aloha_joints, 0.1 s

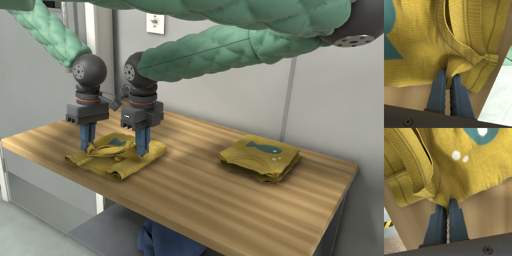R joints 85 38 -112 116 74 -70 -8, 623 -93 879, -1 0 -100, 100 1 -1, 5. L joints 91 32 -124 116 83 -60 -7, 587 82 852, -12 0 -99, -99 0 12, 8. Torso joints 783. Base. Camera -13 -658 1283, 78 51 -37, 56 -82 5
[1.597, 0.566, -2.164, 2.020, 1.446, -1.051, -0.114, 0.07, 1.478, 0.662, -1.954, 2.033, 1.291, -1.216, -0.140, 0.05, 0.783, 0.000, 0.000, 0.000]

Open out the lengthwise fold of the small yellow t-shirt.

[1.602, 0.568, -2.164, 2.027, 1.440, -1.052, -0.108, 0.07, 1.480, 0.662, -1.953, 2.034, 1.291, -1.217, -0.140, 0.05, 0.783, 0.000, 0.000, 0.000]
